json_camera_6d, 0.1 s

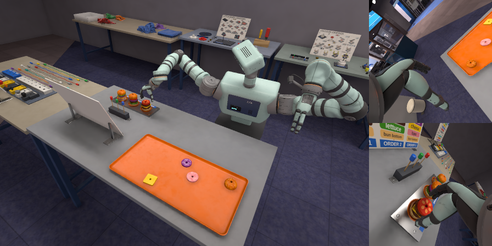R -239 -155 1295, -5 79 61, -88 -32 35, 65, tips 12 0 105, 18 78 105, 3 78 105. L 420 0 773, -4 79 61, 45 -53 72, 81, tips 13 10 103, 18 -89 104, 3 -90 105. Base. Camera 782, 4 -79 -61
{"right": {"position": [-0.239, -0.155, 1.295], "rotation": [-0.469, 0.519, -0.715, -0.882, -0.320, 0.346], "gripper": 0.065, "thumb": [0.012, 0.000, 0.105], "index": [0.018, 0.078, 0.105], "middle": [0.003, 0.078, 0.105]}, "left": {"position": [0.420, 0.000, 0.773], "rotation": [-0.894, -0.299, 0.333, 0.445, -0.529, 0.722], "gripper": 0.081, "thumb": [0.013, 0.010, 0.103], "index": [0.018, -0.089, 0.104], "middle": [0.003, -0.090, 0.105]}, "base": [0.000, 0.000, 0.000]}

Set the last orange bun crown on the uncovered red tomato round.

{"right": {"position": [-0.215, -0.131, 1.255], "rotation": [-0.374, 0.550, -0.747, -0.926, -0.264, 0.269], "gripper": 0.066, "thumb": [0.012, 0.000, 0.105], "index": [0.018, 0.078, 0.105], "middle": [0.003, 0.079, 0.105]}, "left": {"position": [0.420, 0.001, 0.773], "rotation": [-0.894, -0.299, 0.333, 0.446, -0.530, 0.722], "gripper": 0.081, "thumb": [0.013, 0.010, 0.103], "index": [0.018, -0.089, 0.104], "middle": [0.003, -0.090, 0.105]}, "base": [0.000, 0.000, 0.000]}
